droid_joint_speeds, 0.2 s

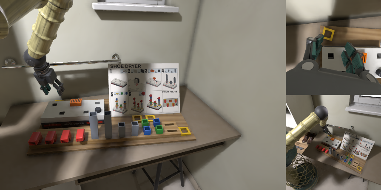R joints 116 0 42 103 -98 -37 92, 719 139 139, 35 9 -93, 25 -97 0, 66. Torso joints 713. Camera 72 -561 633, 83 24 -51, 32 -95 6

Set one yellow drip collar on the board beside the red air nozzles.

[-0.18, -0.22, 0.01, -0.29, -0.04, -0.02, 0.10, 0.41, 0.001]
